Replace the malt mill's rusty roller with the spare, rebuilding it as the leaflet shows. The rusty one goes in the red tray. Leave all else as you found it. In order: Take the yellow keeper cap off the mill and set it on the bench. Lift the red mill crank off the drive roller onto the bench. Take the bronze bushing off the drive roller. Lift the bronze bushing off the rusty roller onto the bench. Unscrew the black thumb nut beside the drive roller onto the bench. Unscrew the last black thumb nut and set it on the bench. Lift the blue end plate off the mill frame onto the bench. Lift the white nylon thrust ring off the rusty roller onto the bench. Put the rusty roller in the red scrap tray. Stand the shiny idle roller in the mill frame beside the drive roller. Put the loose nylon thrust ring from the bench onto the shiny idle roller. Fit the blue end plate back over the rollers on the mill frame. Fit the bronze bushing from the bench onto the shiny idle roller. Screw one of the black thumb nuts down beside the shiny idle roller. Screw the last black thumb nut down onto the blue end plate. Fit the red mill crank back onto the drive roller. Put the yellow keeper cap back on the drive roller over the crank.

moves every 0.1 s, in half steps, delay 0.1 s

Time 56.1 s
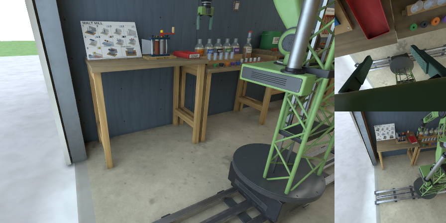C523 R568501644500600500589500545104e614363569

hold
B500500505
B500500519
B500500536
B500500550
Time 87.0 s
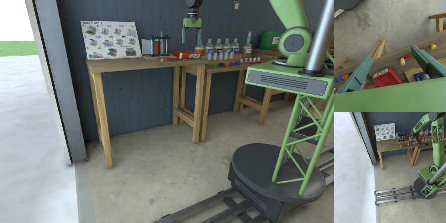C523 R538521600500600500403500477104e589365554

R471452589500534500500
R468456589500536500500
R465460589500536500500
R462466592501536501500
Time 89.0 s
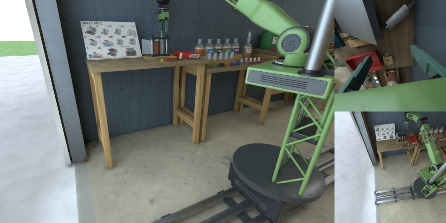C523 R489508698501600499452501588104e560424610

R491506511501504501500
R497502503
hold
R499502501500500500500
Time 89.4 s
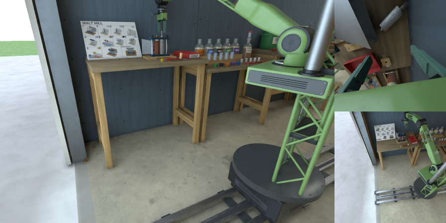C523 R486508701500600500456500590104e558429612

R500500500
hold
hold
hold
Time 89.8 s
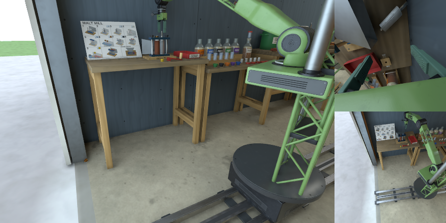C523 R486508701500600500456500590104e558429612

R500480500500500500478
R499458493500500500460
R496454466500500500460
R490466436500500500460
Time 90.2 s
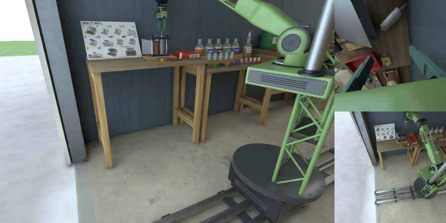C523 R486504701500600500456500590089e559428611

R489478415500500500461
R488492408
R487500403
R487500403
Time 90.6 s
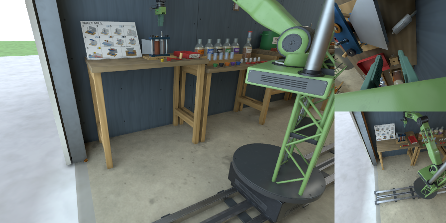C523 R484499683500600500456500590036e560413599

R488498405
R488500405
R487504403
R488514408
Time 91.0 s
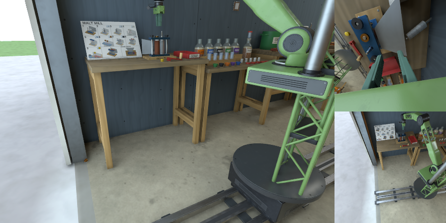C523 R481499662500600500456500590037e560400585

R489540423
R492562442
R496570466
R498562486
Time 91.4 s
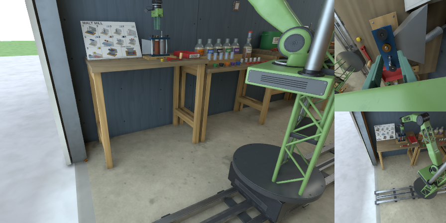C523 R478508645500600500456500590037e558395576

R499546499
R500530500
R500514500
hold
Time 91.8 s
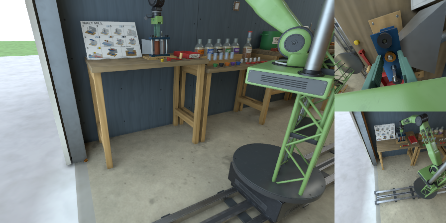C523 R478518643500600500456500590037e555398578

R500500500
hold
R500500500500500500463
hold
hold
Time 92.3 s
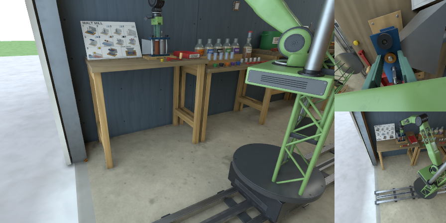C523 R478519643500600500456500590036e555398578

hold
hold
hold
R500498500
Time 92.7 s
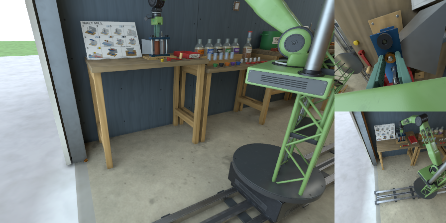C523 R478519643500600500456500590025e555398578

R500488500
R500476500
R500456500
R503442494
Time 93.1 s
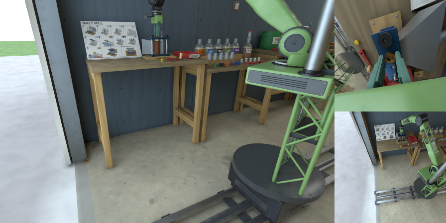C523 R478515643500600500456500590025e556397577

R515450467
R528476439
R533512426
R534546428
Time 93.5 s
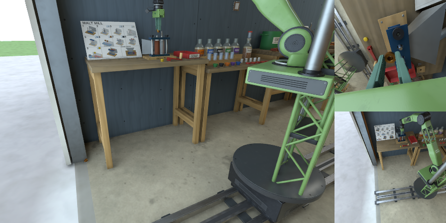C523 R482507634500600500456500590025e561389571

R526570440
R520584454
R515596469
R511600479
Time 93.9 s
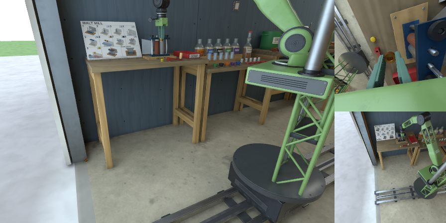C523 R488524622500600500456500590025e560387566

R505600487
R502598493
R500584497
R501566499
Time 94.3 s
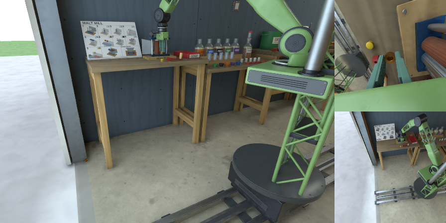C523 R489546619500600500456500590025e552396571

R501544499
R500528500
R500512500
hold
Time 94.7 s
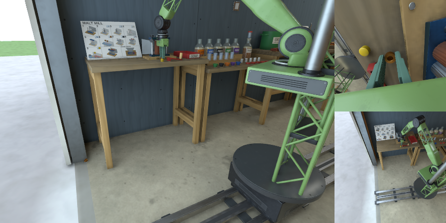C523 R489555619500600500456500590025e548402574

hold
R500500500500500500512
hold
hold
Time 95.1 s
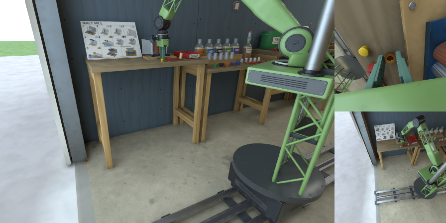C523 R489555619500600500456500590033e548402574

hold
R500490500
R500468500500504500500
R500446500500512500500
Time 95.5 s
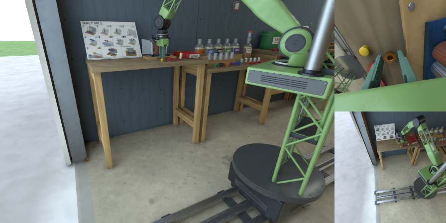C523 R489553619500600500456500590037e548402574

R499434501500522500500
R500428500500530500500
R500426500500534500500
R500424500500536500500
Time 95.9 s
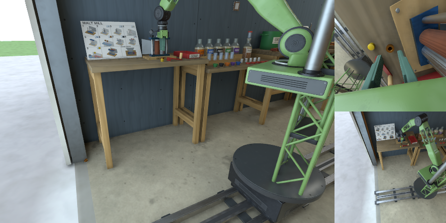C523 R489538619500600500474500597037e554394570

R501428501499536499500
R501430504499534499500
R501434507500534500500
R502436511500534500500
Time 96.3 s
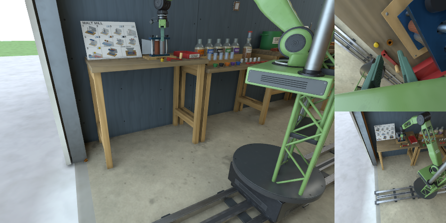C523 R489522620500600500501500600037e560387566

R505442517500534500500
R506448524500536500500
R506452527500536500500
R507458531500534500500
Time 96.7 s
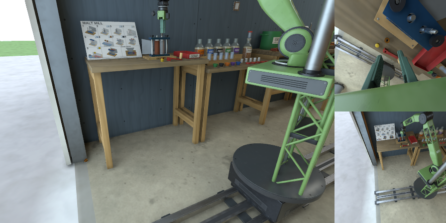C523 R490509624500600500528500596037e565382564

R507464537500534500500
R510470543500534500500
R512476549500534500500
R513480556500534500500
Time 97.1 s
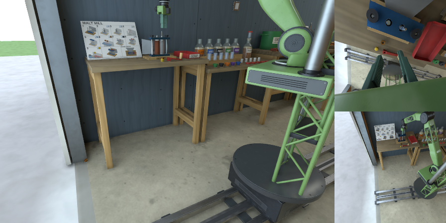C523 R492502633500600500552500585037e569381567

R513488561500534500500
R514500563500534500500
R513512559500534500500
R511526547500534500500
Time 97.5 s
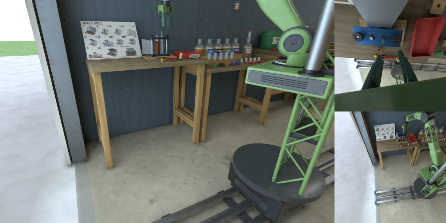C523 R495500646500600499573500568037e570384574

R507544531500534500500
R504556516500532500500
R501558507500524500500
R501548501503514500500
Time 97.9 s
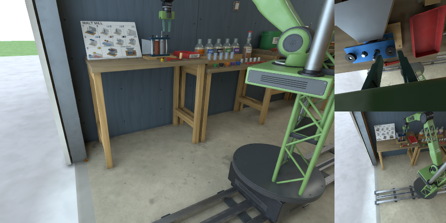C523 R497510652500600499588501548037e568390580

R500538500503506500500
R499522499500502500500
R500508500
hold
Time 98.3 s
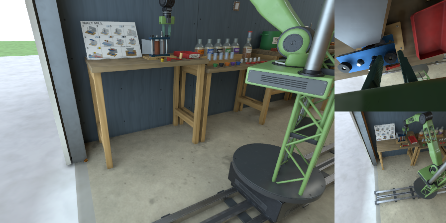C523 R497517652500600500590500544037e566393582

hold
hold
R500500500500500500463
hold
hold
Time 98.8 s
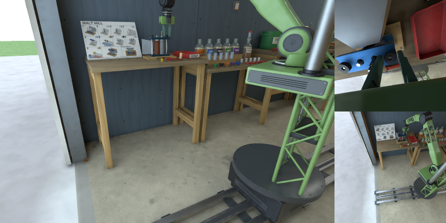C523 R497517652500600500590500544034e566393582

hold
hold
hold
R500500500500482500500
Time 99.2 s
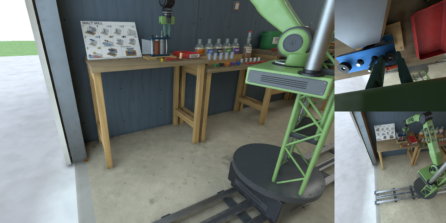C523 R497517652500600500590500544027e566393582

R500500500500448500500
R500500500500426500500
R500500500500420500500
R500500500500420500500
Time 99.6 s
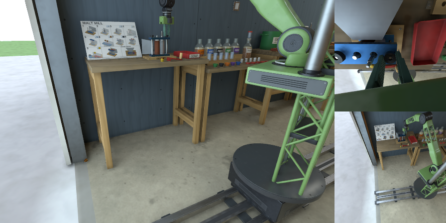C523 R497517652500600500570500571027e566393582

R500500500500420500500
R500500500500420500500
R500500500500420500500
R500500500500420500500
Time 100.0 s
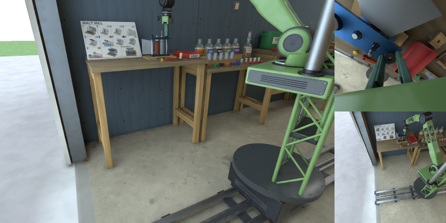C523 R497517652500600500516500599027e566393582

R500500500500420500500
R500500500500420500500
R500500500500420500500
R500500500500420500500
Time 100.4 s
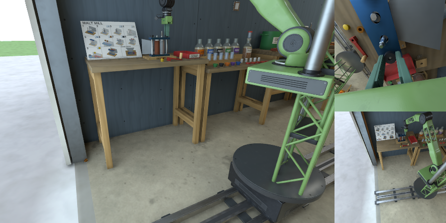C523 R497517652500600500456500590027e566393582

R500500500500422500500
R500500500500422500500
R499500499500420500500
R499500499500420500500
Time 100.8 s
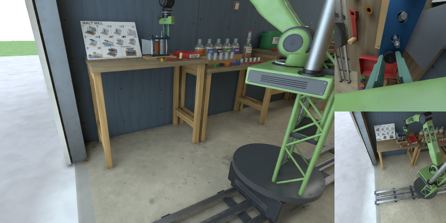C523 R497517652500600500412500548027e566393582

R500500500500420500500
R500500500500420500500
R500500500500420500500
R501500499500420500500
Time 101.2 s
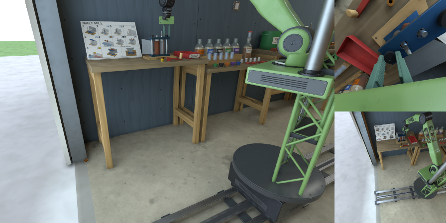C523 R497517652500600500401500489027e566393582

R501500499500444500500
R501500499500478500500
hold
hold
